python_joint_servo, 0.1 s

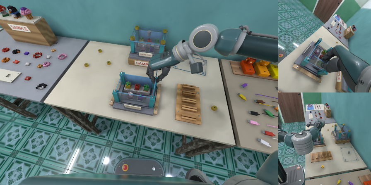R joints 105 56 -106 117 116 -48 -32, 440 -58 158, 0 5 -100, 13 99 5, 0, tips 15 40 124, 23 53 126, 6 53 125, -10 43 56, -22 42 51. Torso joints 613. Base. Head 2 57. Camera 123 -1 541, 55 2 -84, 4 -100 0
arm.servo_j([1.840, 0.969, -1.848, 2.039, 2.032, -0.837, -0.550])
arm.gripper.move(0.000)
arm.move_thumb(0.015, 0.040, 0.124)
arm.move_index(0.023, 0.053, 0.126)
arm.move_middle(0.006, 0.053, 0.125)
arm.move_ring(-0.010, 0.043, 0.056)
arm.move_little(-0.022, 0.042, 0.051)
torso.move(0.613)
base.move(0.000, 0.000, 0.000)
head.move(0.038, 0.991)

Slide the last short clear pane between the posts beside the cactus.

arm.servo_j([1.811, 0.965, -1.874, 2.037, 2.006, -0.801, -0.564])
arm.move_thumb(0.017, 0.057, 0.118)
arm.move_index(0.021, 0.044, 0.122)
arm.move_middle(0.005, 0.046, 0.122)
head.move(0.036, 0.991)
